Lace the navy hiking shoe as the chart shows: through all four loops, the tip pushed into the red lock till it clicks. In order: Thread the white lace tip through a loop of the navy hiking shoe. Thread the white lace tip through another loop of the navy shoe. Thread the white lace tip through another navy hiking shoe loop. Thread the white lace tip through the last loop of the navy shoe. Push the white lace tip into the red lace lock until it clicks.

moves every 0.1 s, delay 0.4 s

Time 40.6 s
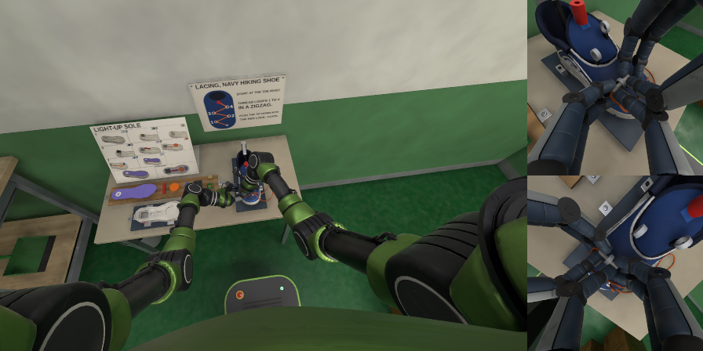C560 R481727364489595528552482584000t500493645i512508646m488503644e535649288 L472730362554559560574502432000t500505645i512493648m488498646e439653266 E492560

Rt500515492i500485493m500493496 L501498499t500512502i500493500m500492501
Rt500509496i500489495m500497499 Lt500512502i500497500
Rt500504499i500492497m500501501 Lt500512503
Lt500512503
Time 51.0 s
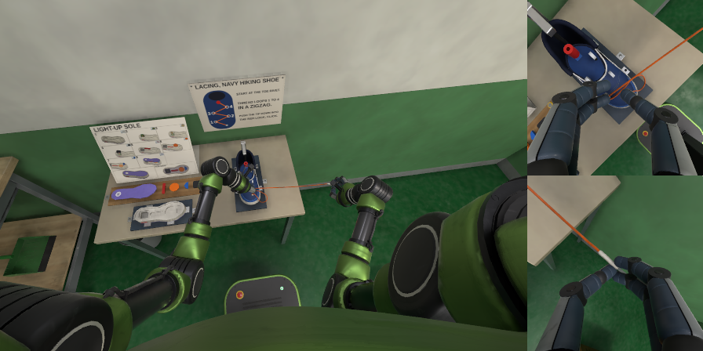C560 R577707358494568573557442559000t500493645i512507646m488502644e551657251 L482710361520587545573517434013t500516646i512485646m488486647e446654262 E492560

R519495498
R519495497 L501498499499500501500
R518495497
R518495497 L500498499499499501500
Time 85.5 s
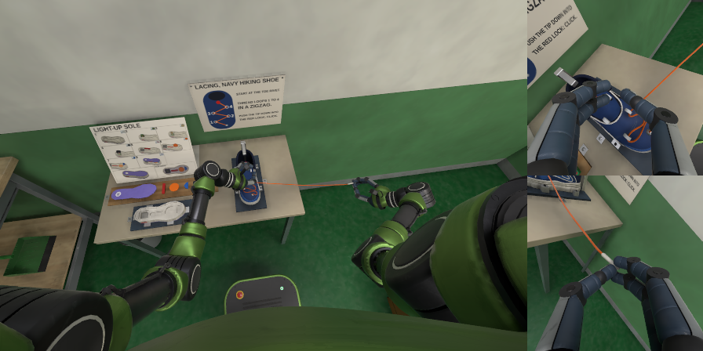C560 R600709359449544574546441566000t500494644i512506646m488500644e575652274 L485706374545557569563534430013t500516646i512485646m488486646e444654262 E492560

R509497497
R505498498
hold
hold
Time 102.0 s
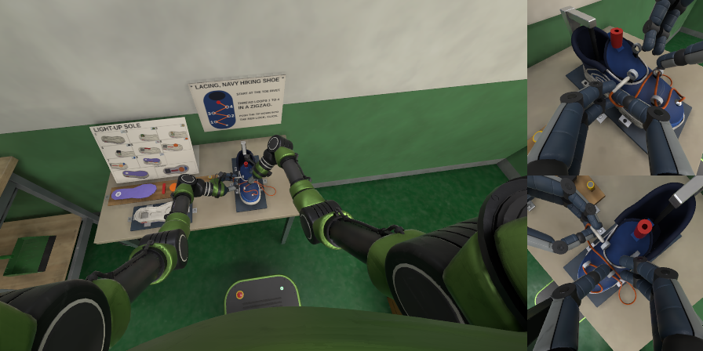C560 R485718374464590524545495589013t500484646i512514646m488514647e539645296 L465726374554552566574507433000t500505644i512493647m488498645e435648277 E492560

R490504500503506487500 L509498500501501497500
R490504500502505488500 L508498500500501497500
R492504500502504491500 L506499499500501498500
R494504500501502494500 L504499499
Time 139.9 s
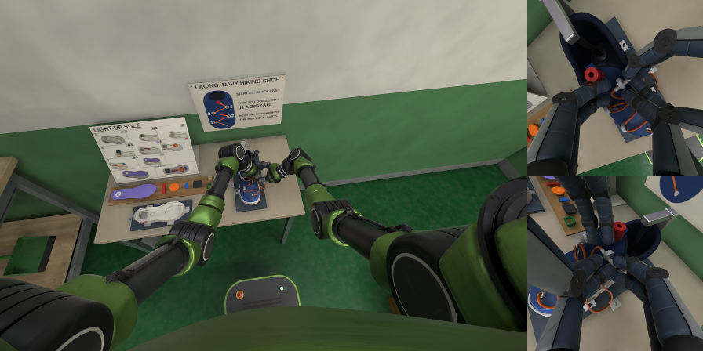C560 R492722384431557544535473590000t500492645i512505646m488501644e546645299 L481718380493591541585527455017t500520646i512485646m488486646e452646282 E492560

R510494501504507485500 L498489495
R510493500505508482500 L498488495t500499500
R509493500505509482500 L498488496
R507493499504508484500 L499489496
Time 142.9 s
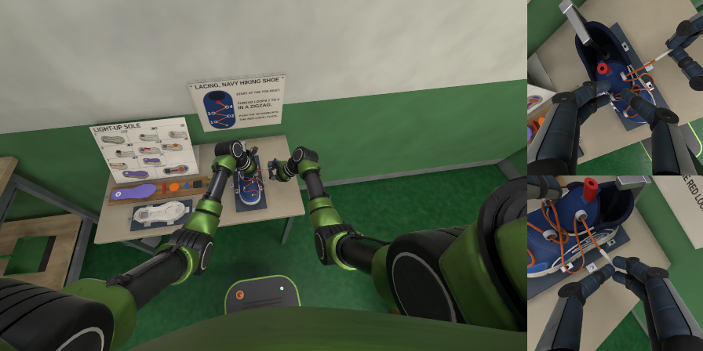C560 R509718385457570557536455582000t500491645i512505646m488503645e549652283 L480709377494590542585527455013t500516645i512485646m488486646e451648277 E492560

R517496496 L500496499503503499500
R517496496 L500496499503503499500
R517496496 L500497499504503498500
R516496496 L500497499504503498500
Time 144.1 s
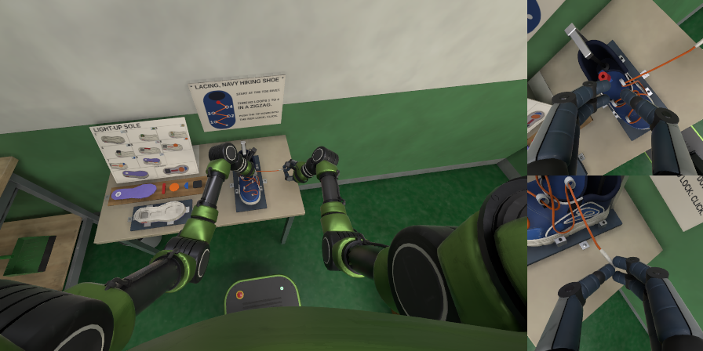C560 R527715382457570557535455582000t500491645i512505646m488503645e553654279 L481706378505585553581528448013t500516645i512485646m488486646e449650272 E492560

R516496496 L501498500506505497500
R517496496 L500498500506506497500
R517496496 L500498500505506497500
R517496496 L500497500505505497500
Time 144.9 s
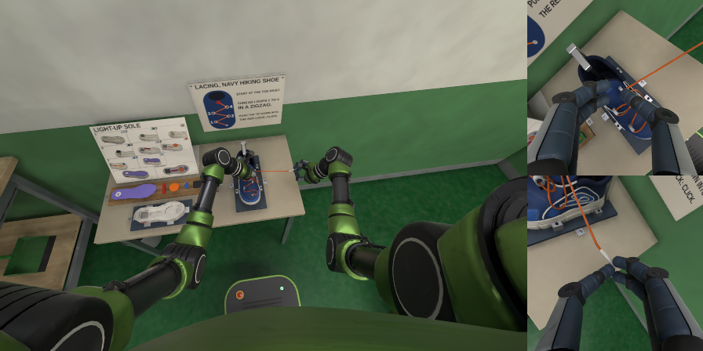C560 R539713380458570557536455582000t500491645i512505646m488503645e556654277 L482704379519576563575529441013t500516645i512485646m488486646e447652269 E492560

R517496496 L500498500506505497500
R517496497 L500498500506505497500
R517496496 L500498499506505497500
R517496496 L500498499505506497500
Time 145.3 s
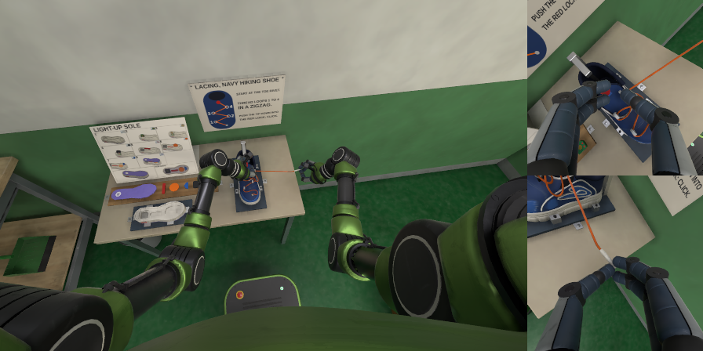C560 R544712379457570557536455582000t500491645i512505646m488503645e557654277 L482703380525571566573531439013t500516645i512485646m488486646e446652268 E492560

R516496496 L500498500505505498500
R516496496 L500497500505505498500
R516496496 L500497500505504498500
R517496496 L500497500504504498500
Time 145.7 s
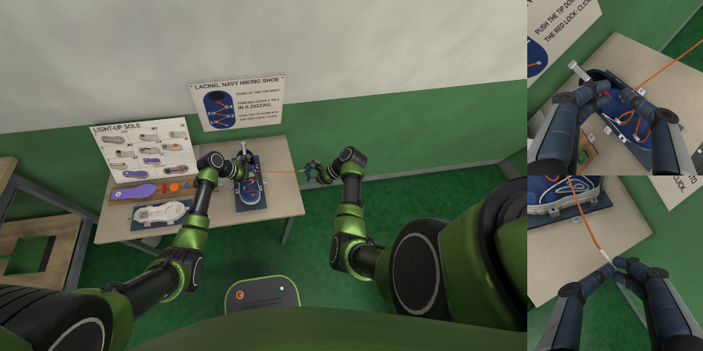C560 R550711378457570557536455582000t500491645i512505646m488503645e558654277 L482703380532566568570533436013t500516645i512485646m488486646e445653267 E492560

R517496497 L500497500504504497500
R517496496 L500497500504504498500
R517496496 L500497500504504498500
R516496496 L500497500504504498500
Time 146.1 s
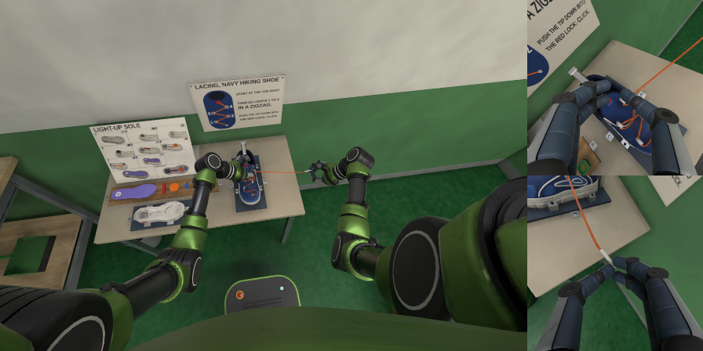C560 R557709377457570557536455582000t500491645i512505646m488503645e560654277 L483702380538561570567534434013t500516645i512485646m488486646e444653267 E492560

R516496496 L500497500504504498500
R513497496 L500497499504503498500
R510498497 L500497499503503498500
R506498498
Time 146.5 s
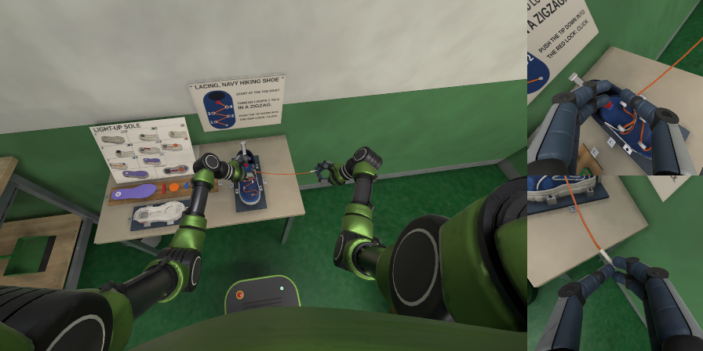C560 R562708376458570557536455582000t500491645i512505646m488503645e561654277 L483701381542556571565536433013t500516645i512485646m488486646e444652267 E492560

hold
hold
hold
hold
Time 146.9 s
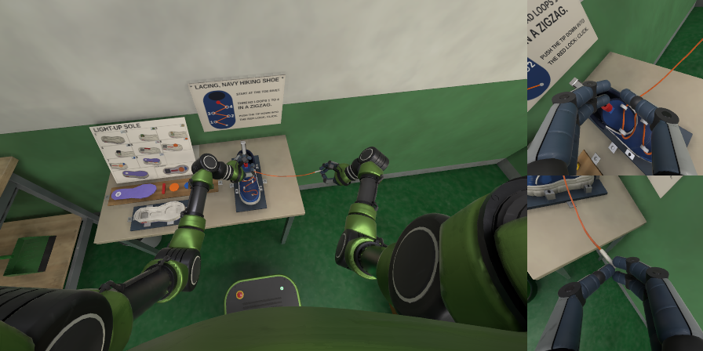C560 R566708375458570557536455582000t500491645i512505646m488503645e562653278 L483701381546553571563537432013t500516645i512485646m488486646e443652267 E492560

R493499500 L500500499
R486499502
R473499505 L501501499
R463499508 L501501499
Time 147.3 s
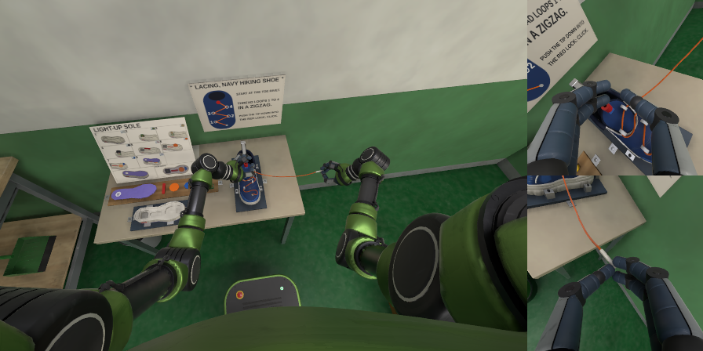C560 R566708375458570557536455582000t500491645i512505646m488503645e562653278 L483701381546553571563537432013t500516645i512485646m488486646e444652267 E492560

R453499510501500501500 L502502499
R448498512501501502500 L503503499
R443498513502501505500 L504504499
R439498514502502508500t500505498i500490495m500499499 L506506500
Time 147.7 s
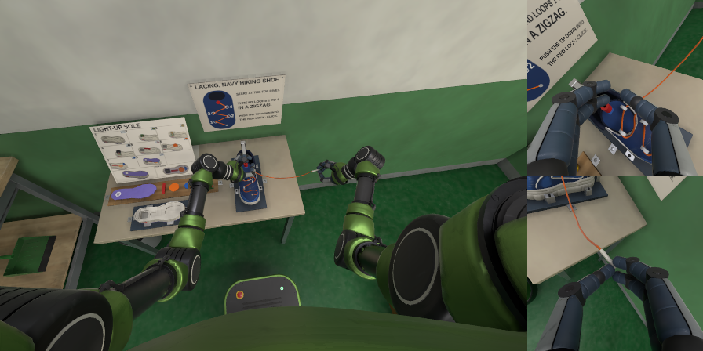C560 R557708378458570557535455582000t500491645i512505646m488503645e560654278 L484701381546553571563537432013t500516645i512485646m488486646e444652268 E492560

R437499514503502510500t500507497i500489495m500498499 L507506500
R436499514503502511500t500508496i500488494m500497498 L507507500
R438500512503502511500t500510495i500487493m500496498 L507507500
R441500510502502510500t500511495i500485493m500495498 L506506500
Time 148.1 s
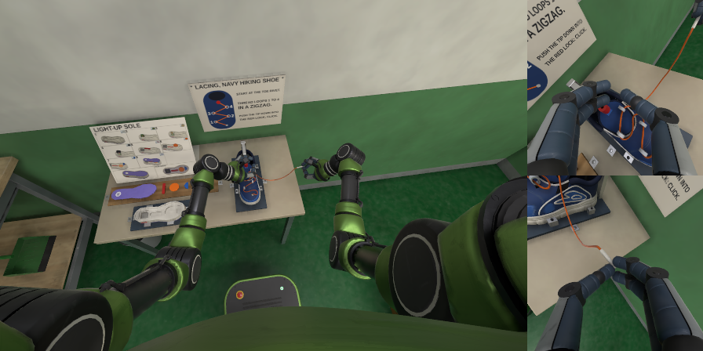C560 R537707382455567559540456580000t500491645i512505646m488502644e557654278 L486703381546553571563537432013t500516645i512485646m488486646e444652268 E492560

R448501505502502507500t500512494i500484491m500494497 L506505500
R455502500i500484492 L505504500
R467502497501500502500 L504503499
R477502496t500510496i500486493m500497499 L503502499
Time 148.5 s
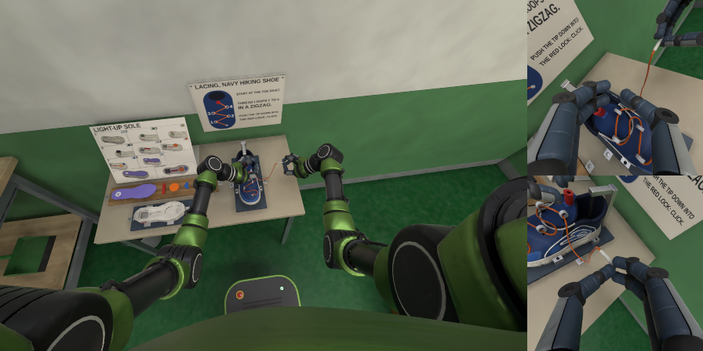C560 R519708387449560562546458578000t500492645i512505646m488501643e553653280 L488705382546553571563537432013t500516645i512485646m488486646e445652269 E492560

R488501497t500504499i500489495m500501501
Rt500503499i500491496m500502501
hold
R500499499t500505498
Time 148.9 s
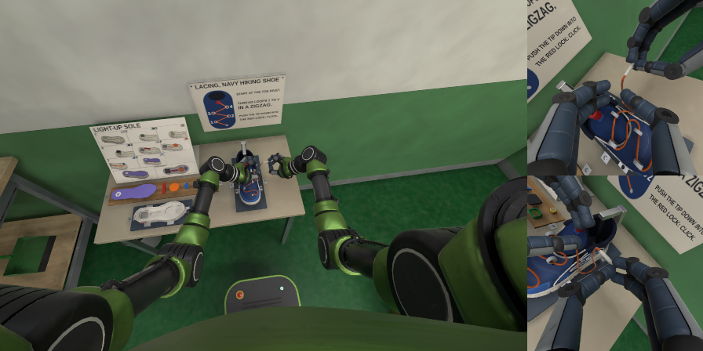C560 R506708387448558563548459578000t500492645i512505646m488500643e550653280 L490707382546553571563537432013t500516645i512485646m488486646e446651270 E492560

hold
hold
L502500499
L504502501
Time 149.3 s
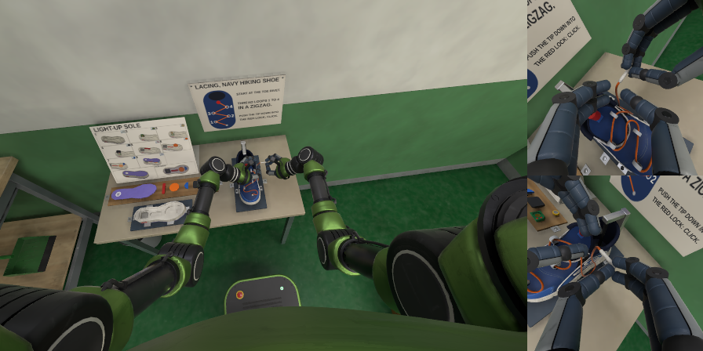C560 R505709386448558563548459578000t500491645i512505646m488502644e550653280 L490707382546553571563537432013t500516645i512485646m488486646e446651270 E492560

L508503503
L510504505501499500500
L510504505
L508504505
L505503503
L503502502
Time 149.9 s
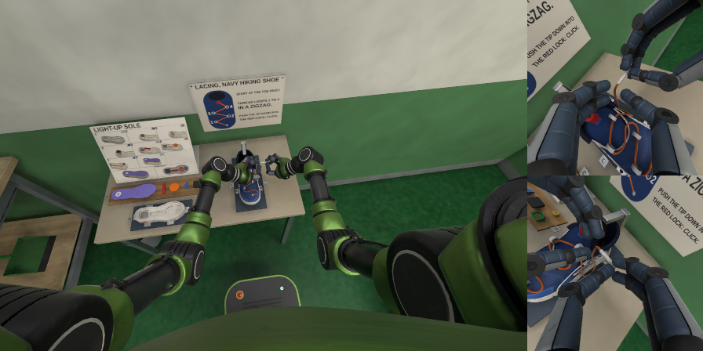C560 R505709387448558563548459578000t500491645i512505646m488502644e550653280 L492708383546553571563537432013t500516645i512485646m488486646e446651272 E492560

hold
hold
hold
hold
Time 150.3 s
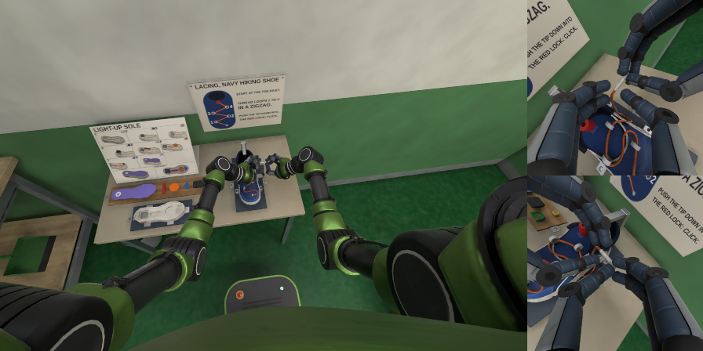C560 R505709386448558563548459578000t500491645i512505646m488502644e550653280 L494709385545553572564537433013t500516645i512485646m488486646e447650274 E492560

Lt500496500i500504500m500504500
hold
Lt500495500i500505500m500505500
Lt500495500i500505500m500505500
Lt500495500i500505500m500505500
Lt500495500i500505500m500505500
Lt500501500i500501500m500505500
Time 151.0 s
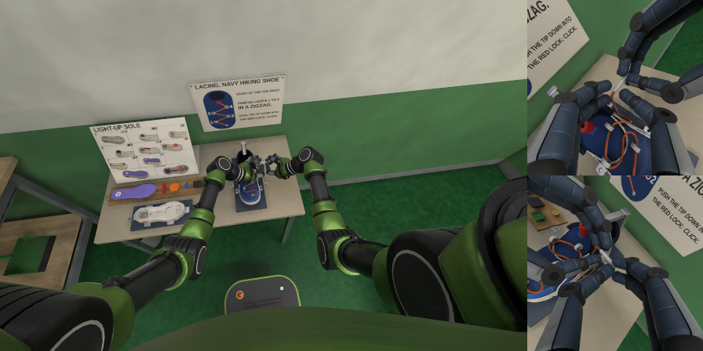C560 R505709386448558563548459578000t500491645i512505646m488502644e550653280 L494710385545553572564537433007t500513645i512488646m488489646e447650274 E492560

Lt500501500m500505500
Lm500506500
Lt500494498i500504498m500502498
Lt500490496i500508497m500505497
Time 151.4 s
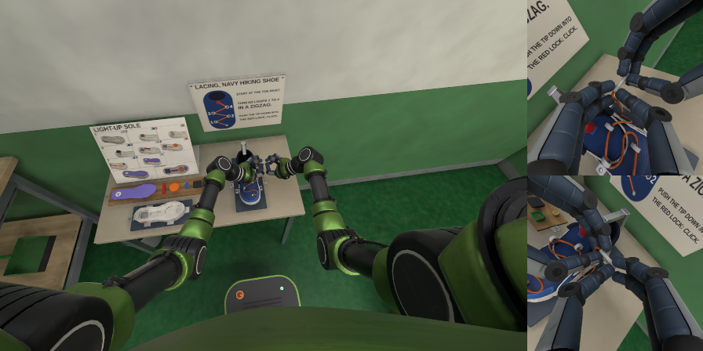C560 R505709386448558563548459578000t500491645i512505646m488502644e550653280 L494710385545553572564537433000t500509646i512492647m488494647e447650274 E492560

Lm500504497
hold
hold
hold
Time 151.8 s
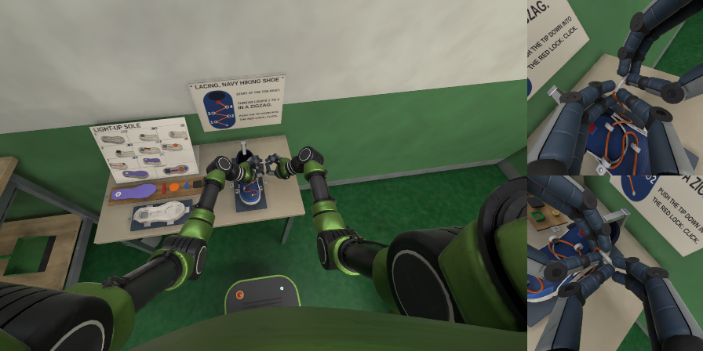C560 R505709386448558563548459578000t500491645i512505646m488502644e550653280 L494710385545553572564537433000t500509646i512492647m488497647e447650274 E492560

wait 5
Rt500504499i500493497
Rt500501500i500498499
Rt500499500i500501500m500501500
Rt500498500i500502500m500502500
Rt500497499i500503499m500504500
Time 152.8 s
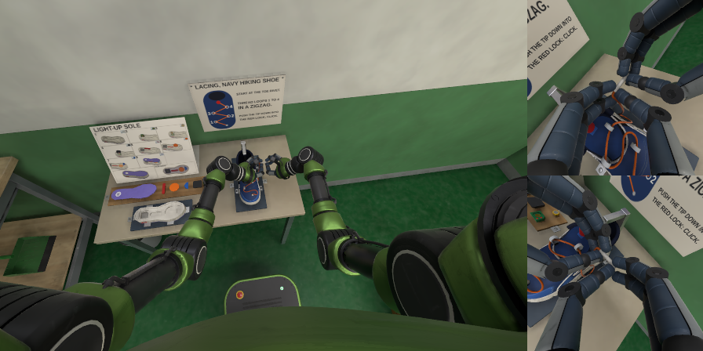C560 R505709386448558563548459578000t500491646i512505646m488502644e550653280 L494710385545553572564537433000t500508645i512493647m488497646e447650274 E492560

Rt500496500i500504500m500505501
Rt500494500i500508501m500508502
Rt500497500i500506501m500508502
hold
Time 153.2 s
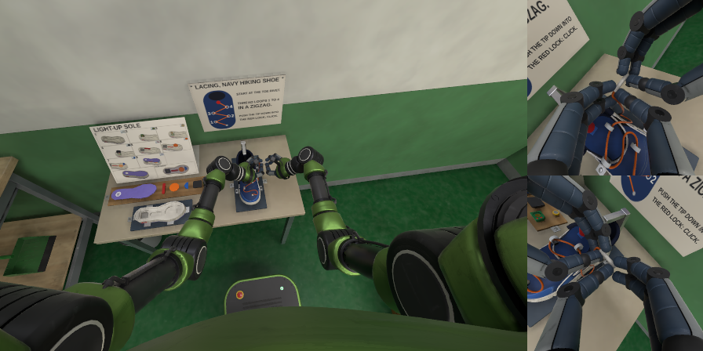C560 R505709386448558563548459578001t500488645i512507645m488504644e550653280 L494710385545553572564537433000t500508645i512493647m488497646e447650274 E492560

Rm500504501
Ri500501500
R502498498 L499498499t500492496
R505498498m500501500 L497498498t500491496m500505497
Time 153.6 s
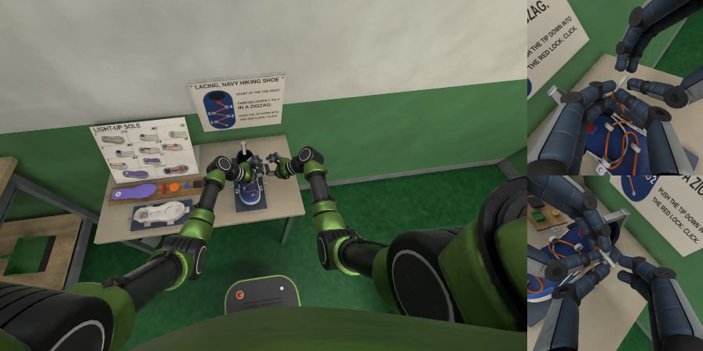C560 R505709386448558563548459578011t500484645i512514646m488512646e550653280 L494710385545553572564537433000t500508645i512493647m488497646e447650274 E492560

R510497497 L494497498500501500500i500508497
R512496497501499500500m500501500 L492496498501502502500
R511496496502497500500 L492495499504505505500
R508497497504496499500 L492496499506507509500t500491496m500506498
R504499497505494499500 L493496500509510512500
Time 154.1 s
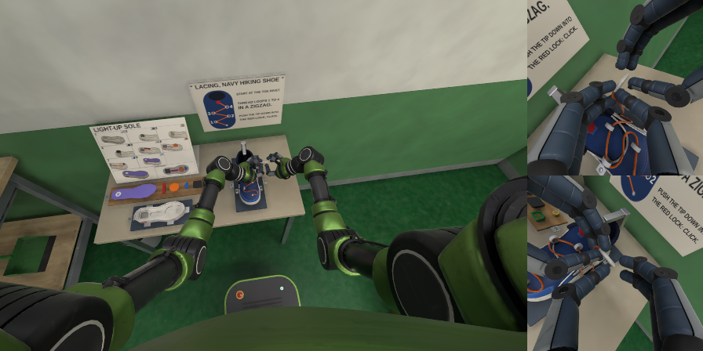C560 R506708386448558563548459578013t500484645i512514646m488514646e550653280 L494709385545553572564537433000t500507645i512493647m488497646e447650274 E492560

R500500497506493498500 L493496501510512514500
R499500497506492498500 L493497501511513516500t500490496i500509496m500506497
R498499498506492498500 L493497501511513516500
R499499498506492499500 L494496501511513516500
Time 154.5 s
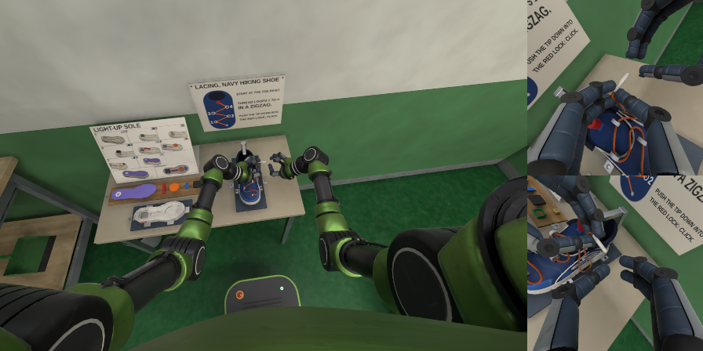C560 R509707386445556563544456578013t500484645i512514646m488514647e551654279 L491708385546552572555546431000t500507645i512493647m488497646e446650273 E492560

R499499497506492499500 L494496501511513516500t500490495m500507497
R499500497506492499500 L494496501511513516500i500510496
R498500497506492498500 L493496501511513516500t500489495
R498500497506492498500 L493496501511513516500
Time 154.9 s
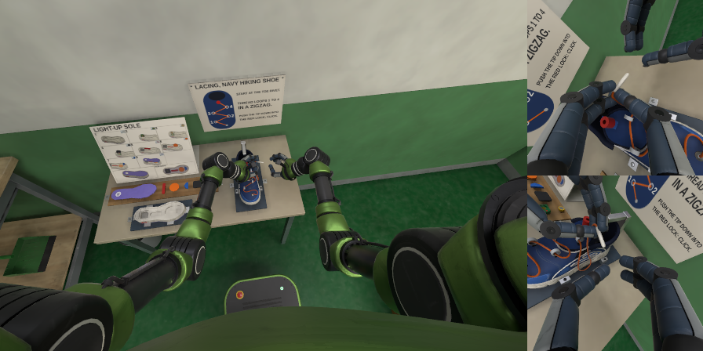C560 R509707385441553561537450578013t500484645i512514646m488514647e551653279 L489707386547552571537562431000t500507645i512493647m488497646e447650274 E492560

R498500497506492498500 L493496501511512516500
R499500498506492499500 L493496501511512516500m500508496
R499499498507493499500 L493497501511513516500t500489494i500511495
R499499498507493499500 L494497500511513516500
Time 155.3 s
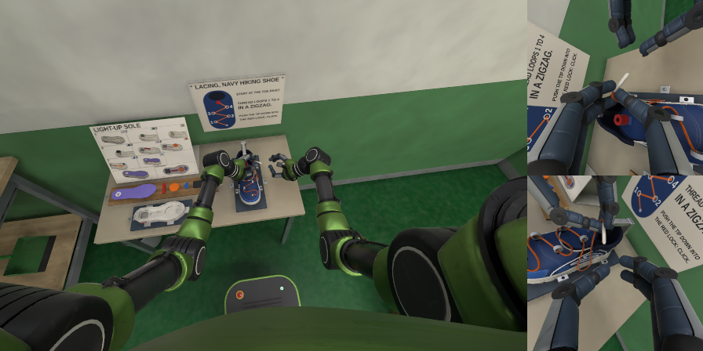C560 R508708384436549559528444578013t500484645i512514646m488514647e551653280 L486706386549552570510576436000t500507645i512493647m488497646e447650273 E492560

R499499497506492498500 L494496501511513516500
R498499497506492498500 L494496501511513516500
R498499497506492498500 L493496501511513516500
R498500498506492498500 L493496501511513516500
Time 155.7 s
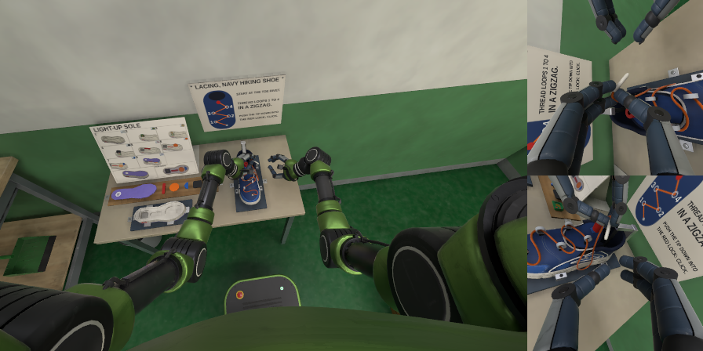C560 R508708384432546557521438576013t500484645i512514646m488514647e551653281 L484705387550552569489583446000t500506645i512493647m488497646e447650272 E492560

R498500498506492499500 L493496501511512516500
R499500498506492499500 L494496501511513516500
R499500497506492499500 L494496501511513516500
R499499497507492498500 L494496501511513516500
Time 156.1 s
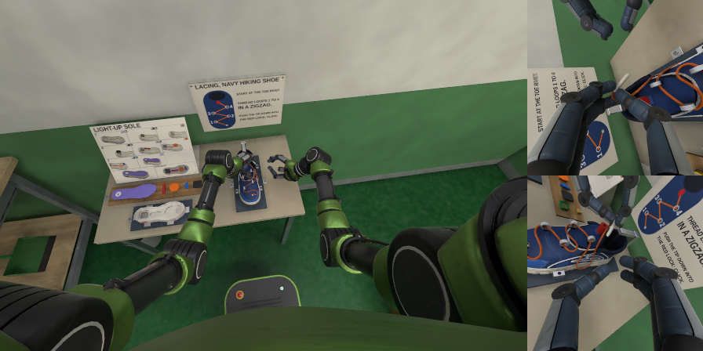C560 R507708383427544553513432573013t500484645i512514646m488514647e551653282 L482704388551553568466585460000t500507644i512493647m488497645e448651271 E492560

R498499497507492498500 L493497501511513516500
R498499497506492498500 L493497500511513516500
R498499497506492499500 L493496501511513515500
R498500498506492499500 L494496501511512515500
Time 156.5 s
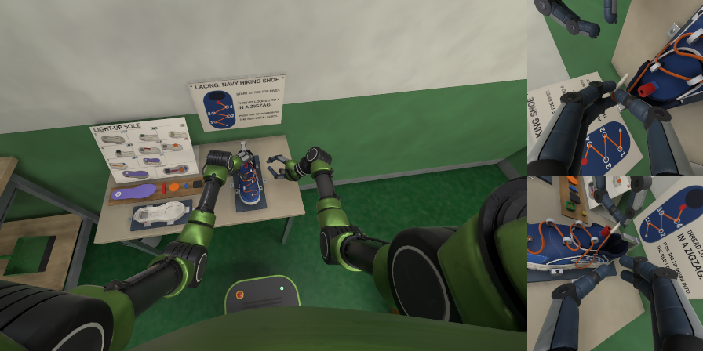C560 R507708383423541549505427568013t500484645i512514646m488514647e552652283 L480703388551553567445581478000t500507644i512493647m488497645e448652269 E492560

R499500498506493499500 L494497501511512515500
R499500498505494498500 L495499500510511513500
R499499498504495498500 L495501500508509511500
R499499498503497499500 L497503500505505507500
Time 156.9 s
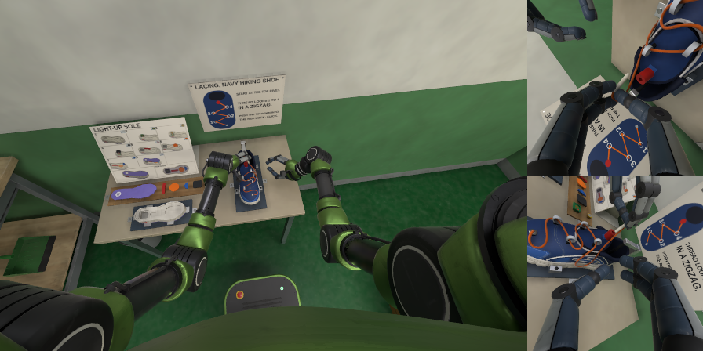C560 R506708382419538544497422562013t500484645i512514646m488514647e552652284 L478702389552555566428569500000t500507644i512493647m488498645e448652267 E492560

R499499499502498500500 L498504499503503504500
hold
hold
hold
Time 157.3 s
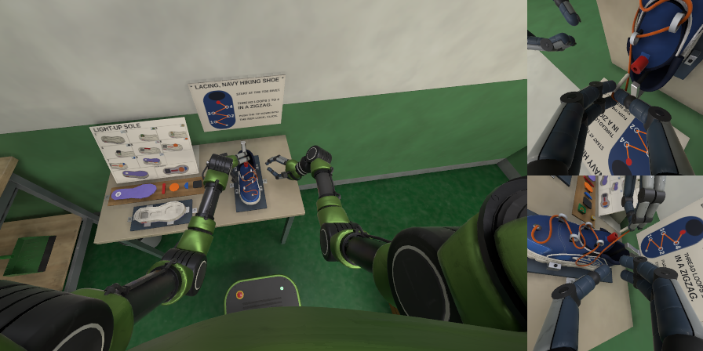C560 R506708382417538541491419558013t500484645i512514646m488514647e552652285 L476702390552555565420558515000t500507644i512493647m488498645e447653266 E492560

hold
L500500499
hold
L500502499501500499500
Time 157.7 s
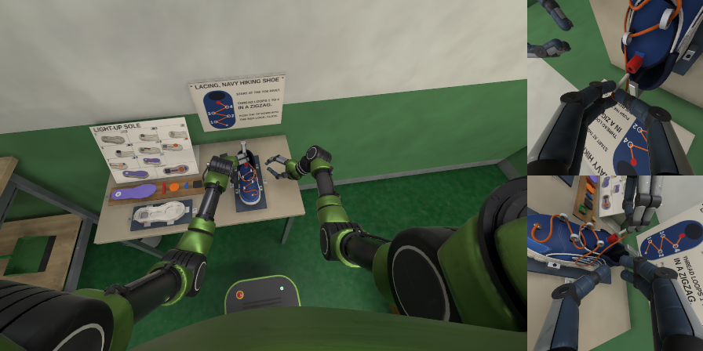C560 R506708382416537540491418557013t500484645i512514646m488514647e552652285 L476703390552555565419556516000t500507644i512493647m488498645e447653265 E492560

L500503499502500499500
L500504499503500498500
L501504499
L500504498502500499500
L500505498
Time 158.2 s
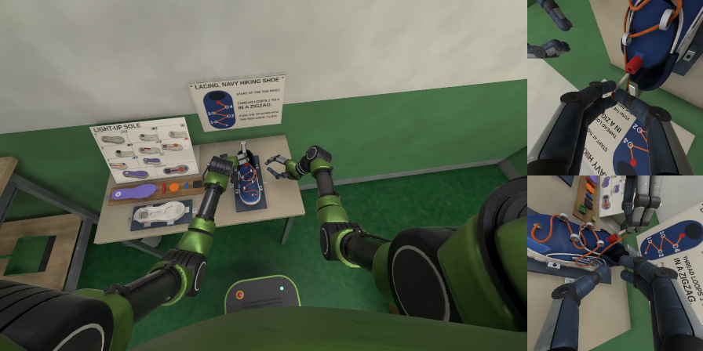C560 R506708382416537540491418557013t500484645i512514646m488514647e552652285 L476704390552555566419557516000t500507644i512493647m488498645e447653265 E492560

L500506498
L500506499
L500505499
L500505499
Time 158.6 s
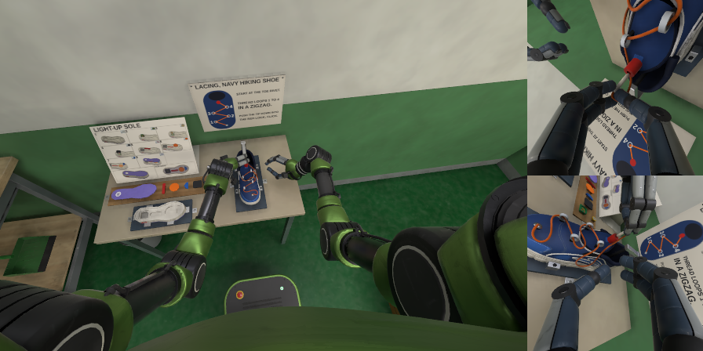C560 R506708382416537540491418557013t500484645i512514646m488514647e552652285 L476706390553552567420557518000t500507644i512493647m488498645e447653264 E492560

hold
L500502499
hold
hold
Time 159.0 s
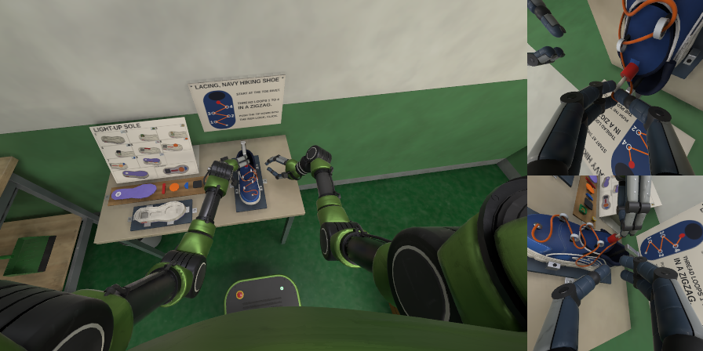C560 R506708382416537540491418557013t500484645i512514646m488514647e552652285 L476708390553552567420557518000t500506644i512493647m488498645e447653265 E492560

Lt500489495
Lt500492497i500508497m500504498
Lt500500499i500501499m500496500
Lt500507501i500495500m500490501
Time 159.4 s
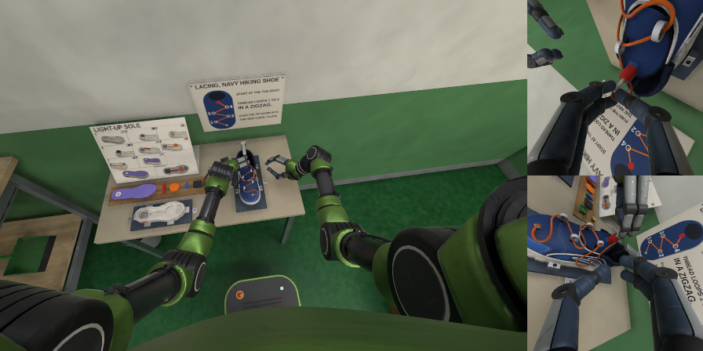C560 R506708382416537540491418557013t500484645i512514646m488514647e552652285 L477708390553552567420557518000t500506644i512493647m488498645e447653265 E492560

Lt500509501i500494500m500489501
Lt500509502i500494500m500491501
Lt500504501i500497500m500496501
Lt500501500m500499500
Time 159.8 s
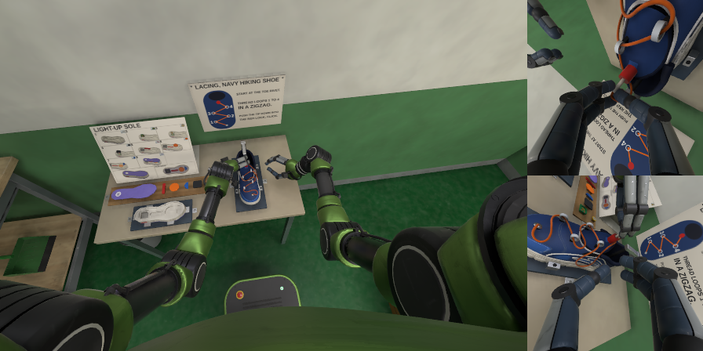C560 R506708382416537540491418557013t500484645i512514646m488514647e552652285 L476709390553552567420557518000t500508644i512491647m488494646e447653265 E492560

hold
hold
L499498499501500500500
L499496498
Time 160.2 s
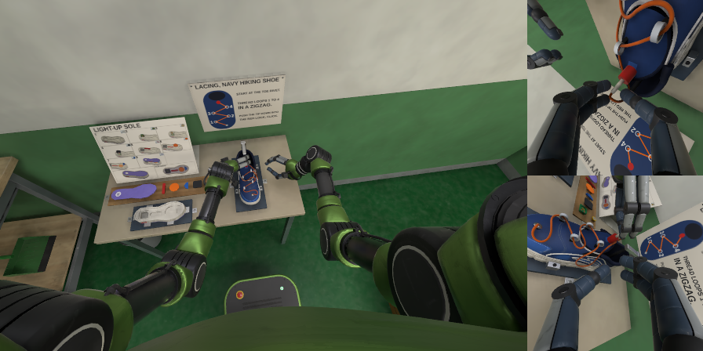C560 R506708382416537540491418557013t500484645i512514646m488514647e552652285 L477709390553552567420557518012t500515646i512486647m488486647e447653265 E492560

L498494498
L498494497501500500500
hold
L499497498501500500500
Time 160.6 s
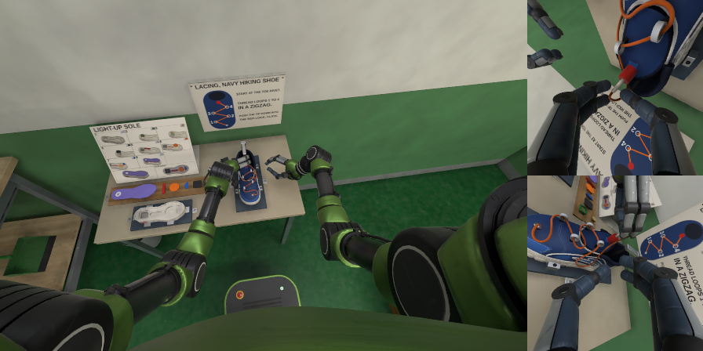C560 R506708382416537540491418557013t500484645i512514646m488514647e552652285 L476708390553552567420557518012t500515645i512486647m488486646e447653265 E492560

hold
hold
L500499499
hold
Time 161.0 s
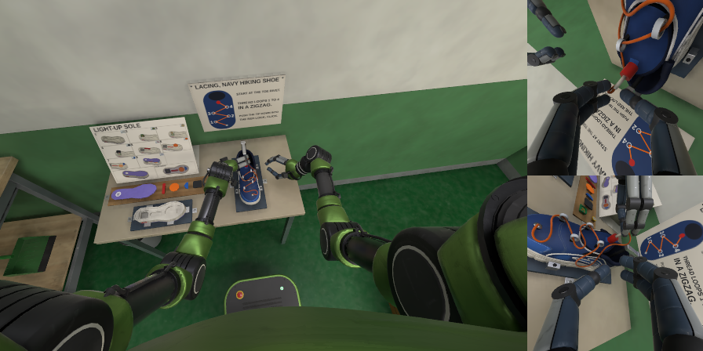C560 R506708382416537540491418557013t500484645i512514646m488514647e552652285 L476707389553551568420557519012t500515645i512486647m488486646e447653264 E492560

hold
Lt500496500i500504500m500504500
Lt500495500i500505500m500505500
Lt500495500i500505500
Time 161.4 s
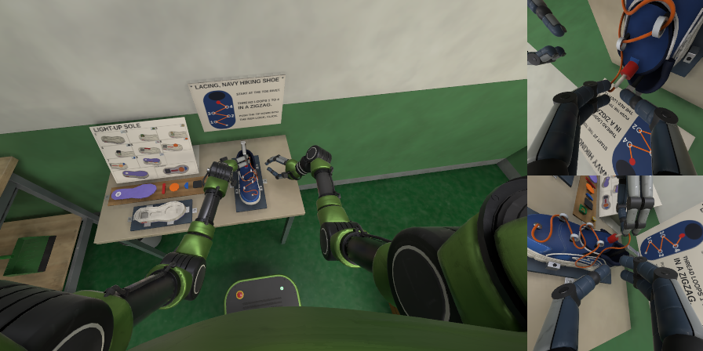C560 R506708382416537540491418557013t500484645i512514646m488514647e552652285 L476707389553551568420557519012t500515645i512486647m488486646e447653263 E492560

Lt500495500i500505500m500505500
Lt500495500i500505500m500505500
Lt500495500i500506500m500505500
Lt500495500i500503500m500505500
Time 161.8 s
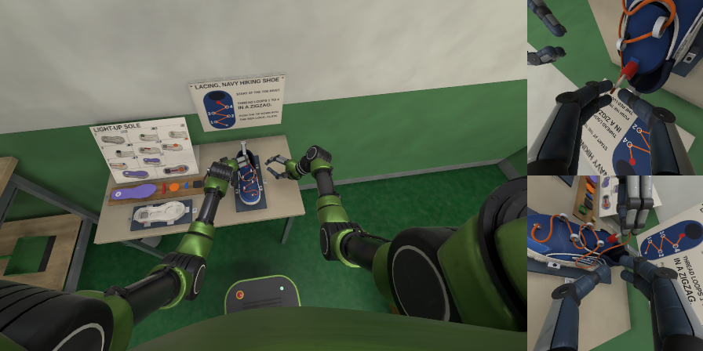C560 R506708382416537540491418557013t500484645i512514646m488514647e552652285 L476707389553551568420557519004t500511645i512490647m488490647e447653264 E492560

Lt500499500i500501499m500505500
Lt500496498i500506498m500502499
Lt500489494i500512495m500507496
Lt500486493i500514494m500509495
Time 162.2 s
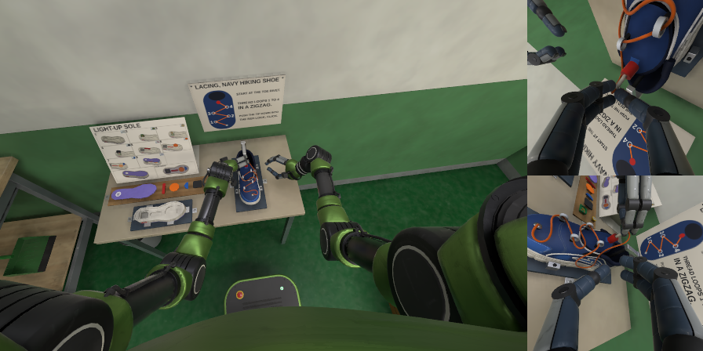C560 R506708382416537540491418557013t500484645i512514646m488514647e552652285 L476707389553551568420557519000t500507646i512492648m488495647e447653264 E492560

L500500499
L500501499
L499502499t500488494
L499503499i500513494m500508496
